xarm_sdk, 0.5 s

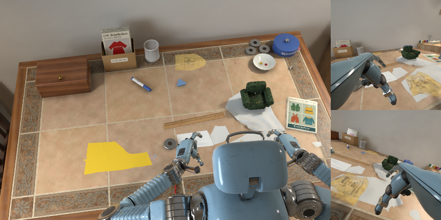R 407 -270 99, 6 36 -93, 100 -4 5, 72, tips 16 24 127, 16 155 127, 7 69 81, -9 63 71, -20 60 63. L 447 45 92, 2 -61 -79, -98 13 -13, 71, tips 16 -24 126, 16 -155 127, 7 -68 81, -9 -63 72, -20 -61 63. Camera -344 242 1575, 57 -4 -82, -12 -99 -4
right.set_servo_cartesian([407.3, -270.2, 98.6, 176.7, -20.9, 89.0])
right.set_gripper_position(564)
right.move_thumb(16.3, 23.8, 126.7)
right.move_index(16.0, 155.1, 127.1)
right.move_middle(6.7, 68.9, 81.3)
right.move_ring(-9.1, 62.9, 71.4)
right.move_little(-20.4, 60.4, 62.6)
left.set_servo_cartesian([447.3, 44.7, 91.5, -170.9, -36.4, -102.9])
left.set_gripper_position(560)
left.move_thumb(15.7, -23.9, 126.4)
left.move_index(16.1, -154.8, 127.3)
left.move_middle(6.9, -68.4, 81.4)
left.move_ring(-9.0, -62.9, 71.8)
left.move_little(-20.4, -60.5, 63.1)

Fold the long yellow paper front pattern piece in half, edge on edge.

right.set_servo_cartesian([407.9, -325.8, 120.3, 174.6, -28.3, 96.2])
right.set_gripper_position(575)
right.move_thumb(16.4, 22.9, 126.4)
right.move_index(16.0, 155.3, 127.0)
right.move_middle(6.7, 69.0, 81.2)
right.move_ring(-9.2, 62.9, 71.4)
right.move_little(-19.6, 60.5, 62.7)
left.set_servo_cartesian([442.1, 117.0, 123.5, -171.4, -33.8, -104.6])
left.set_gripper_position(565)
left.move_thumb(16.0, -22.8, 125.9)
left.move_index(16.1, -155.3, 127.1)
left.move_middle(6.9, -68.4, 81.2)
left.move_ring(-9.1, -62.9, 71.8)
left.move_little(-20.3, -61.3, 62.4)
